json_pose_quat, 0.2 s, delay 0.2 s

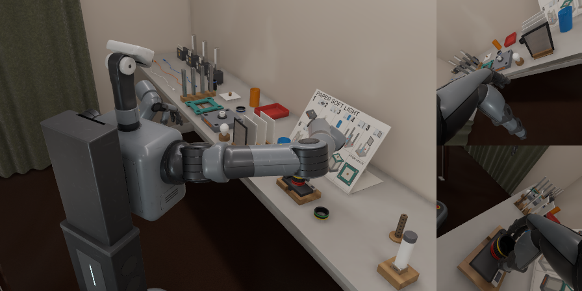R 557 -348 84, 2 0 -100, 34 94 1, 55, tips 17 11 124, 27 82 125, 6 82 124, -13 41 66. L 457 207 170, 0 0 -100, -100 0 0, 96, tips 17 13 122, 29 -106 123, 6 -107 125, -18 -107 121. Base. Camera -591 -727 902, 72 47 -51, 55 -84 0
{"right": {"position": [0.557, -0.348, 0.084], "rotation": [0.008, 0.172, 0.985, 0.002], "gripper": 0.055, "thumb": [0.017, 0.011, 0.124], "index": [0.027, 0.082, 0.125], "middle": [0.006, 0.082, 0.124], "ring": [-0.013, 0.041, 0.066]}, "left": {"position": [0.457, 0.207, 0.170], "rotation": [0.000, -0.707, 0.707, 0.000], "gripper": 0.096, "thumb": [0.017, 0.013, 0.122], "index": [0.029, -0.106, 0.123], "middle": [0.006, -0.107, 0.125], "ring": [-0.018, -0.107, 0.121]}, "base": [0.000, 0.000, 0.000]}

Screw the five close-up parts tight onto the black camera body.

{"right": {"position": [0.556, -0.346, 0.084], "rotation": [0.008, -0.266, 0.964, 0.003], "thumb": [0.017, 0.011, 0.123]}}
